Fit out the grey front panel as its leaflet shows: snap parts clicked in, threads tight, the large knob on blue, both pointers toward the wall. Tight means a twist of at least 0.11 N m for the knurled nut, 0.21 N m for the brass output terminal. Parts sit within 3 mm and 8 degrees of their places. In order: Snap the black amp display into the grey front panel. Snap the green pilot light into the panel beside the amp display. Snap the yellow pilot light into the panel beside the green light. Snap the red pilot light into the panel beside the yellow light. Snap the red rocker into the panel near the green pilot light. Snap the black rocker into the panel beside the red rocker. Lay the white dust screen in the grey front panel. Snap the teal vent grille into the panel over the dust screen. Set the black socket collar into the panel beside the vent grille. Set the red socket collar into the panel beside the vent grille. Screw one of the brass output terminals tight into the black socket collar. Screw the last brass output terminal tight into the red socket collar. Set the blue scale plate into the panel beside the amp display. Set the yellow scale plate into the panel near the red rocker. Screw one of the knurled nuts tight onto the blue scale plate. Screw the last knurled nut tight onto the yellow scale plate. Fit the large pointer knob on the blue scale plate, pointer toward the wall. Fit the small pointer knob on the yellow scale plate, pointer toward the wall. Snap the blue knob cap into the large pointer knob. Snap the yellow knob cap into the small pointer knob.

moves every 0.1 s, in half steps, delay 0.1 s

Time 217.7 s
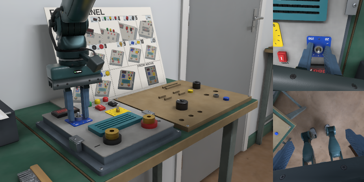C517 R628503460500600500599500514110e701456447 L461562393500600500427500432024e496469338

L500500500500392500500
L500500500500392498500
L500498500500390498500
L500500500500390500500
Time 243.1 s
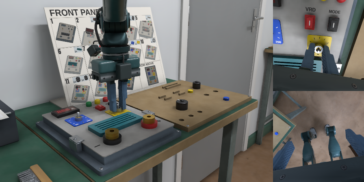C517 R629502460500600500599500514110e701456447 L483561405501600499589500545017e495472340

L498504500500516500500
hold
hold
L498504500500500500510
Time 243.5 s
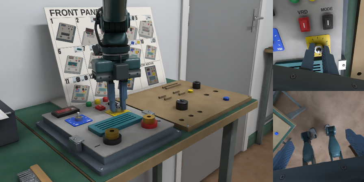C517 R629502460500600500599500514110e701456447 L483561405501600499592500538017e495472340

L498504500500500500507
hold
hold
L502498500500484502500
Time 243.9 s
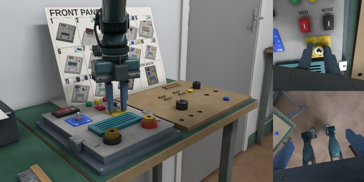C517 R628502460500600500599500514110e701456447 L483562405501600499592500538024e494472340

L502500500500458500500
L500500500500430500500
L500500500500406500500
L500498500500394500500e500504498
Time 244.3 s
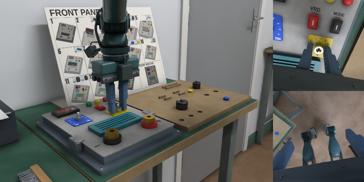C517 R628502460500600500599500514110e701456447 L483562405500600499563500578024e495471340

L500500500500392500500
L500500502500392500500
L500500500500392500500
L500500500500392500500
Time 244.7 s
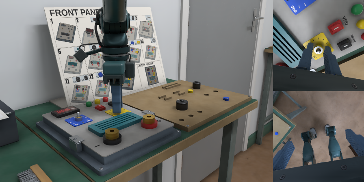C517 R628502460500600500599500514110e701456447 L483562405500600499485501599024e495471340

L500500500500392500500
L500500500500392500500
L500500500500390500500
L500500500500390500500
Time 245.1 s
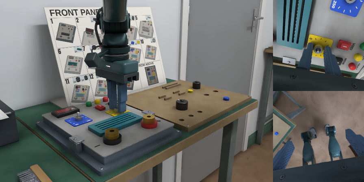C517 R628502460500600500599500514110e701456447 L483562405500600500417500556024e495471340

L500498500500390498500e500506498
L500498500500392498500
L500500500500392500500
L500500500500392500500
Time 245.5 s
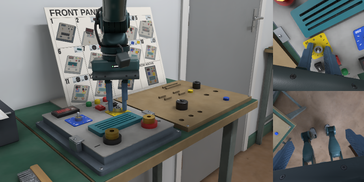C517 R628502460500600500599500514110e701456447 L483561405500600500403500477024e495471340

L500500500500390500500
L500500500498390500500
L500500500500392500500
L500500500500392500500
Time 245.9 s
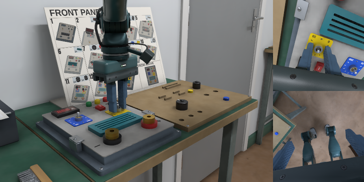C517 R628502460500600500599500514110e701456447 L483561405500600499452499412024e495471340

L500500500500392500500
L500500500500390500500e500502498
L500500500500390500500
L500500500500392500500
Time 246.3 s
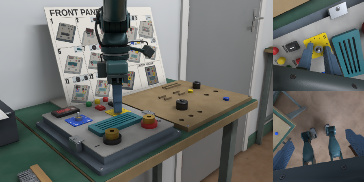C517 R628502460500600500599500514110e701456447 L483561405500600499532499405024e495471340

L500500500500392500500
L500498500500400500500
L500498500500416500500
L500500500500444500500
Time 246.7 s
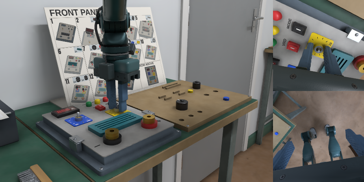C517 R628502460500600500599500514110e701456447 L483561405500600499588499452024e495470340

L500500500500476500500
L500500500500494500500
hold
L500500500500500500476
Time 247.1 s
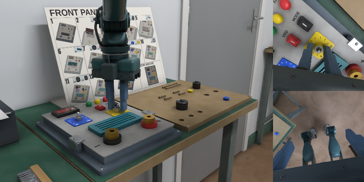C517 R628502460500600500599500514110e701456447 L483561405500600499593499462024e495470340

hold
hold
hold
hold
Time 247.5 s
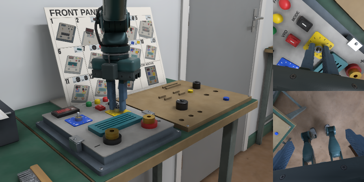C517 R628502460500600500599500514110e701456447 L483561405501600499593499462017e495470340

hold
L500500500502530500500
L500500500502562500500
L500500500500584500500
L500500500500600502500e500508496
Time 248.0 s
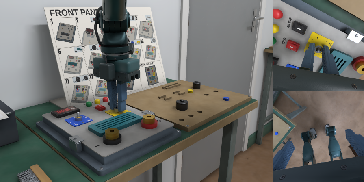C517 R628502460500600500599500514110e701456447 L483561405501600499570499429017e495470340

L500500500500608502500
L500500500500608500500
L500500500500608500500
L500500500500610500500
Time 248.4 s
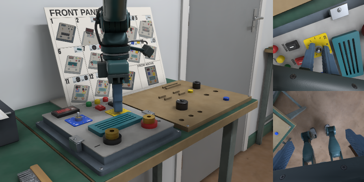C517 R628502460500600500599500514110e701456447 L483561405500600499496499400017e495471340

L500500500500610500500
L500500500500608500500
L500500500500608500500
L500500500500610500500
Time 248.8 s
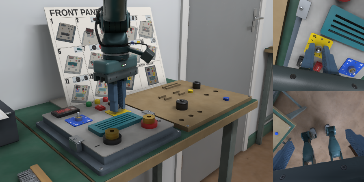C517 R628502460500600500599500514110e701456447 L483561405500600499423500436017e495471340

L500500500500610500500
L500500500500608500500
L500500500500608500500
L500500500500610500500e500508496
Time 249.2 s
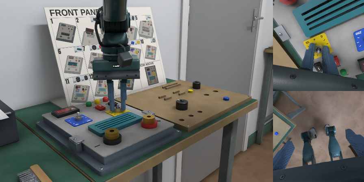C517 R628502460500600500599500514110e701456447 L483561405500600499401500513017e495471340

L500500500500610500500
L500500500500608500500
L498500500500608500500
L498500500500610500500
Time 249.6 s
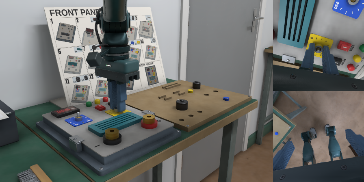C517 R628502460500600500599500514110e701456447 L483561405500600499443501582017e495472340

L498500500500610500500
L498500500500608500500
L498500500500608500500
L498500500500608500500
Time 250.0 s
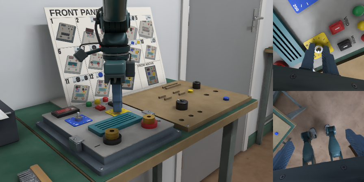C517 R628502460500600500599500514110e701456447 L483561405501600499522501598017e495471340

L498500500500610500500
L498500500502606500500
L498500500502592500500
L498500500500572500500
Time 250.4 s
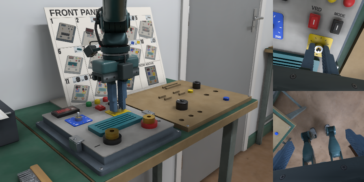C517 R628502460500600500599500514110e701456447 L483561405501600499584500554017e495471340

L498500500500542500500
hold
hold
hold
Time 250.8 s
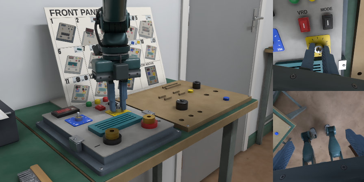C517 R628502460500600500599500514110e701456447 L483561405501600499593500538017e494471340

L498500500500500502510
L498500500500500500507
L498500500502498500500
hold
L502500500500484500500
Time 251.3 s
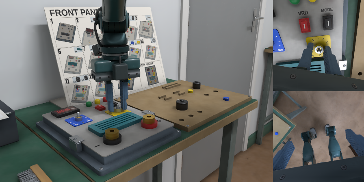C517 R628502460500600500599500514110e701456447 L483561405501600500593500538024e495471340

L502500500498458500500e500506496
L500500500500428500500
L500500502500406500500
L500500500500396500500
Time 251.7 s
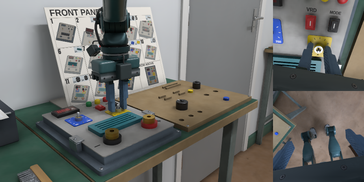C517 R628502460500600500599500514110e701456447 L483561405500600499570500571024e495472339

L500502500500392500500
L500500500500392500500
L500500500500392500500
L500500500500390500500
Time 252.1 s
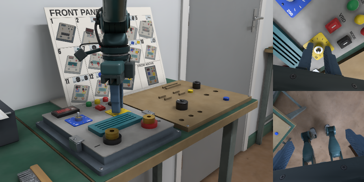C517 R628502460500600500599500514110e701456447 L483561405500600500496500600024e495471340

L500500500500392500500
L500500500500392500500e500506496
L500500500500390500500
L500500500500392498500
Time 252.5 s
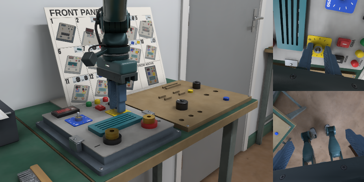C517 R628502460500600500599500514110e701456447 L483561405500600500423500564024e495472339

L500500500500392498500
L500500500500392500500
L500500500500390500500
L500500500500392500500
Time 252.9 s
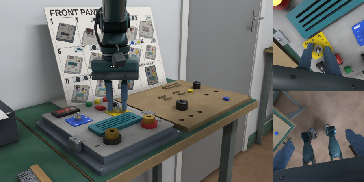C517 R628502460500600500599500514110e701456447 L483561405500600500401500487024e495471340

L500500500500392500500
L500500500500390500500
L500500500500390500500
L500500500500390500500
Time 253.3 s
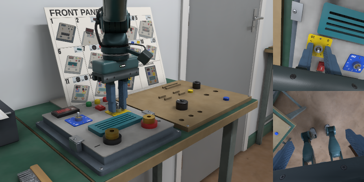C517 R628502460500600500599500514110e701456447 L483561405500600499443500418024e495470340

L500500500500392498500e500504498
L500500500500392498500
L500500500500392500500
L500500500500392500500
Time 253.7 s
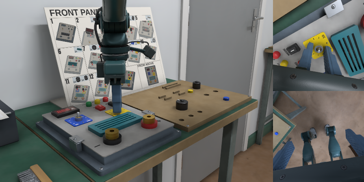C517 R628502460500600500599500514110e701456447 L483561405501600499522499402024e495471340

L500500500500390500500
L500500500500400500500
L500500500500418500500
L502500500500444500500
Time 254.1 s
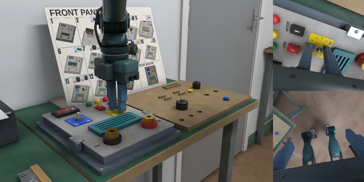C517 R628502460500600500599500514110e701456447 L483561405501600499584499445024e495470340

L500500500500474500500
L500500500
hold
L500500500500502500476
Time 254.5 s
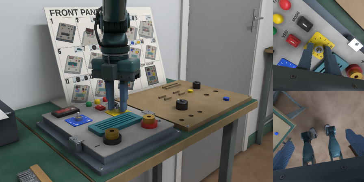C517 R628502460500600500599500514110e701456447 L483561405501600499592499462024e495470340

L500500500
hold
hold
hold
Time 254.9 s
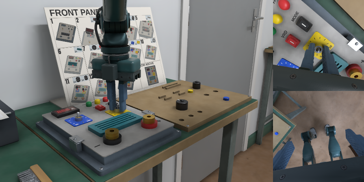C517 R628502460500600500599500514110e701456447 L483561405501600499592499461017e495470340

hold
L500500500500528500500
L500500500500558500500
L500500500500584500500e500508496
L500500500500600500500
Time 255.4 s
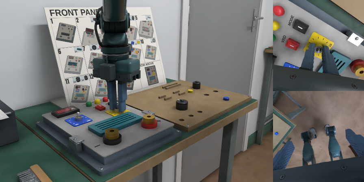C517 R628502460500600500599500514110e701456447 L483561405501600499577499436017e495471340

L500500500500608500500
L500500500500610500500
L500500500500610500500
L500500500500608500500
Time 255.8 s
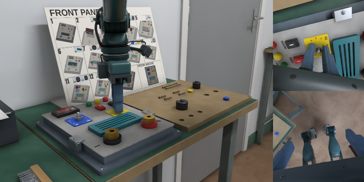C517 R628502460500600500599500514110e701456446 L483561405500600499506499400017e495471340

L500500500500608500500
L500500500502610500500
L500500500502608500500
L500500500500608500500
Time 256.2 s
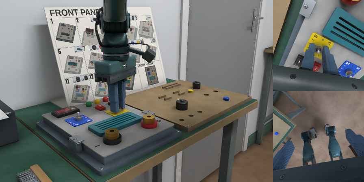C517 R628502460500600500599500514110e701456446 L483561405500600499430500428017e495471340

L500500500500610500500
L500500500500610500500
L500500500500608500500
L500500500500608500500e500508494
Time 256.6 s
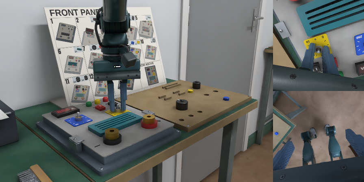C517 R628502460500600500599500514110e701456446 L483561405500600499400500503017e495471340

L500500500500610500500
L498500500500610500500
L498500500500608500500
L498500500500608500500
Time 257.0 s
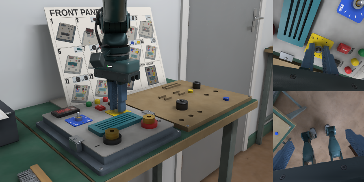C517 R628502460500600500599500514110e701456447 L483561405501600499435501576017e494472340

L498500500500610500500
L498500500500610500500
L498500500500608500500
L498500500502608500500
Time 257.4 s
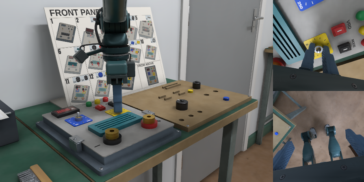C517 R628502460500600500599500514110e701456447 L483561405501600499512501599017e494472340

L498500500502610500500
L498500500500606500500
L498500500500592502500
L498500500502570502500
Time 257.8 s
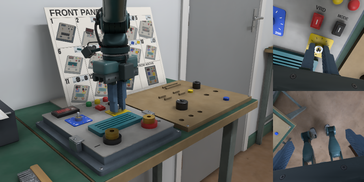C517 R628502460500600500599500514110e701456447 L483562405501600499580500561017e494471340

L498500500500540500500
L498500500500514500500
hold
hold
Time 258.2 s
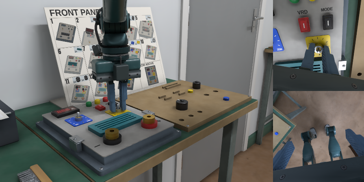C517 R628502460500600500599500514110e701456447 L483562405501600499592500538017e494471340

L498500500500498500510
L498500500500498500507
hold
hold
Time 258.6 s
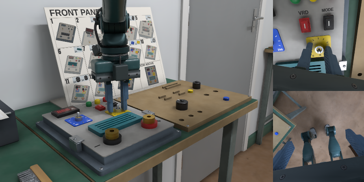C517 R628502460500600500599500514110e701456447 L483562405501600499592500539024e494471340

L502500500500484500500
L502500500500458500500
L500500500500430500500e500506498
L500500500500406500500
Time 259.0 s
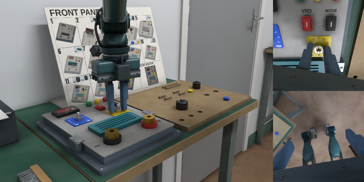C517 R628502460500600500599500514110e701456447 L483562405501600499582500558024e494472340

L500500500500394500500
L500500500500392500500
L500500500500392500500
L500500500500392500500
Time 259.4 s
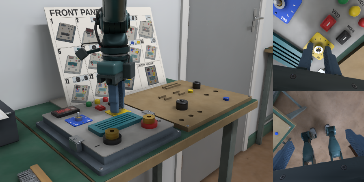C517 R628502460500600500599500514110e701456447 L483562405500600500516500599024e495471340

L500500500500392500500
L500500500500390500500
L500500500500390500500
L500500500500392500500e500506498
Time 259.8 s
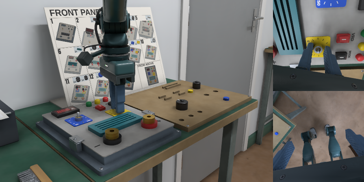C517 R628502460500600500599500514110e701456447 L483562405500600500438500578024e495471340

L500500500500392498500
L502500500500390498500
L500500500498390500500
L500500500500392500500
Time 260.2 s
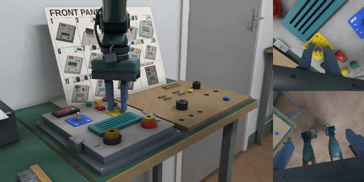C517 R628502460500600500599500514110e701456447 L483562405500600499400501507024e495471340

L500500500500392500500
L500500500500392500500
L500500500500392500500
L500500500500390500500
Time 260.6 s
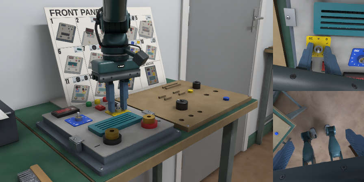C517 R628502460500600500599500514110e701456446 L483562405500600499427500431024e495471340

L500500500500390500500
L500500500500392500500e500502498
L500500500500390500500
L500500500500392500500
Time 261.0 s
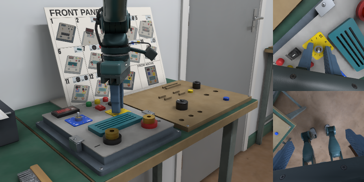C517 R628502460500600500599500514110e701456447 L483561405500600499502499400024e494471340

L500500500500392500500
L500500500500392500500
L500500500500400500500
L500500500500416500500
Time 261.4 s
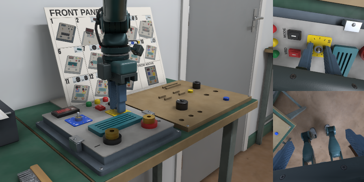C517 R628502460500600500599500514110e701456447 L483562405500600499575499433024e494470341

L500500500500444500500e500504496
L500500500500476500500
hold
L500500500500500500500
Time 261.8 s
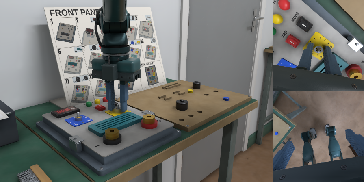C517 R628502460500600500599500514110e701456447 L483562405501600499593499462024e494471340

L500500500500500500476
hold
hold
hold
